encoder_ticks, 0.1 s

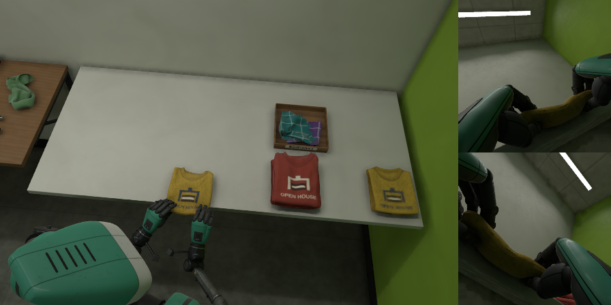R joints 34 24 -75 76 -104 -68 138, 545 -17 808, 96 24 -16, 16 4 99, 3, tips 16 36 125, 22 55 127, 2 55 127, -13 49 123, -28 49 109. L joints 29 40 -75 88 -107 -69 143, 502 91 807, 94 -29 -17, -16 5 -99, 3, tips 16 -41 122, 19 -60 125, 5 -58 125, -13 -56 122, -27 -54 109. Torso joints 230. Base. Camera -83 -395 2262, 52 22 -82, 43 -90 2
2433,2321,1195,2916,863,1278,3619,3,16,36,125,22,55,127,2,55,127,-13,49,123,-28,49,109,2383,2500,1189,3053,834,1260,3678,3,16,-41,122,19,-60,125,5,-58,125,-13,-56,122,-27,-54,109,230,0,0,2048

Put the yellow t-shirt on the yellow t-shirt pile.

2432,2321,1195,2914,865,1280,3619,0,21,79,102,18,28,114,5,40,119,-12,47,122,-28,50,109,2383,2499,1189,3052,835,1261,3679,0,21,-75,104,20,-37,116,5,-46,120,-12,-50,119,-27,-54,109,230,0,0,2048
